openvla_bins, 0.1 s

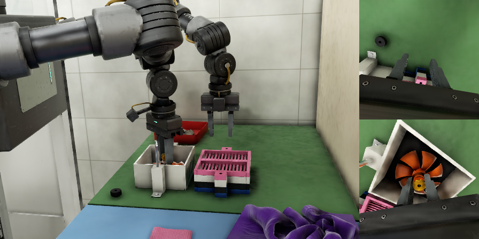R -37 104 987, 5 96 27, -57 -20 80, 23. L 126 39 1105, 5 96 26, 98 1 -20, 46. Base. Camera 419, -5 -96 -27

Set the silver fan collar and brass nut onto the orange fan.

128 128 128 127 114 124 88 128 128 128 128 128 128 106 128 128 128
